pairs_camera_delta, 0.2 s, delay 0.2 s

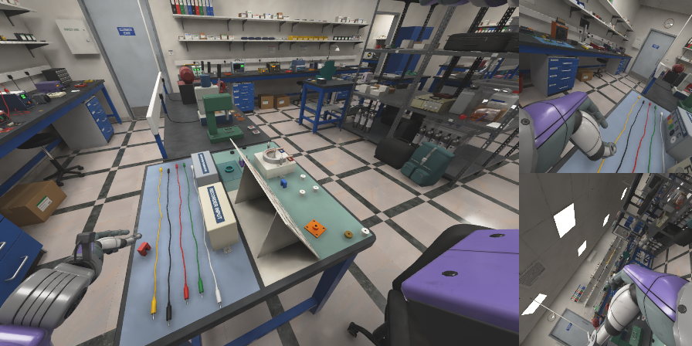R 153 -291 227, -75 -51 43, 66 -47 59, 96, tips 15 -12 123, 21 106 124, 4 106 125, -13 107 122. L -361 172 483, 29 5 95, 95 13 -30, 17, tips 15 -24 124, 15 -69 125, 6 -43 75, -10 -40 66. Base. Head -24 37. Camera 552, 0 -80 -60

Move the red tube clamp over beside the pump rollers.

R: position x=+0 y=+0 z=+0 | L: position x=-17 y=+43 z=+42 rotation rx=-3.7 ry=-8.1 rz=+0.8 grip=+1 thumb thumb_x=+0 thumb_y=+0 thumb_z=+0 index index_x=+0 index_y=+0 index_z=+0 middle middle_x=+0 middle_y=+0 middle_z=+0 ring ring_x=+0 ring_y=+0 ring_z=+0
